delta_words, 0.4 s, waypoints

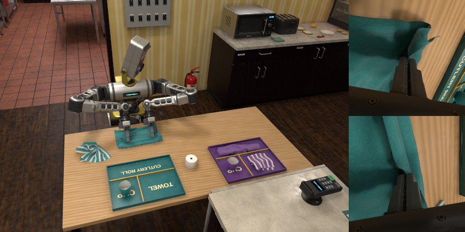R -248 1147 1318, 16 83 -54, 24 -56 -79, 2. L -96 1147 1369, 18 82 -54, 24 -57 -79, 2. Base. Camera 1178, 2 58 81, 100 -4 0

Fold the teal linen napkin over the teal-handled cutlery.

R left 1 down 3 away 4 tipnear 1 open 1 L left 2 down 3 away 3 tipnear 1 open 1 B500500500
